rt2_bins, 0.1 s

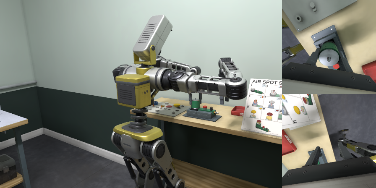R 276 -369 159, 0 0 -100, -100 -3 0, 58. L 386 -123 86, 0 0 -100, 83 -56 0, 57. Base. Camera -975 -908 536, 71 67 -23, 67 -74 -6

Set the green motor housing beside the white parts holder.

0 128 128 128 128 128 128 121 128 128 129 128 127 150 144 128 128 128
